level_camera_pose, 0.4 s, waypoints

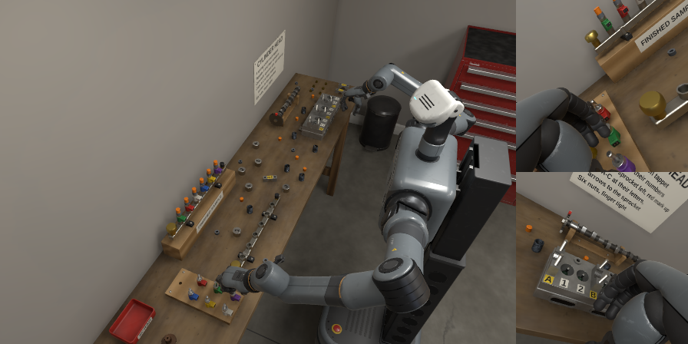R 412 1034 1433, -1 100 -1, -71 0 70, 36, tips 17 21 123, 26 73 125, 6 73 124, -13 40 66. L -74 1101 597, -9 99 6, 90 11 -42, 39, tips 17 -19 124, 26 -75 125, 6 -75 125, -13 -40 66. Base. Camera 1194, 0 71 71, 100 0 0
R603759608499600499429500570036t500500500i500500500m500500500r500500500 L481775399491599506590511458039t500500500i500500500m500500500r500500500 B500500500

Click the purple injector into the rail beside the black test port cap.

Rt500499500i500499500m500501500 L481789400490599506591511460039t501500500
